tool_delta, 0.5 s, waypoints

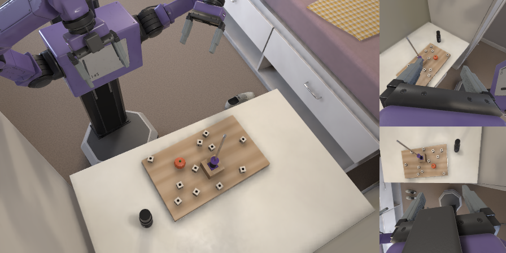R -167 570 478, 31 92 -24, -78 10 -61, 94. L 78 638 666, -30 60 -74, -86 16 48, 94. Base. Camera 1042, 7 87 49, 100 -8 0

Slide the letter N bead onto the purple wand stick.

R499500499 L500501500500500500500 B545495380
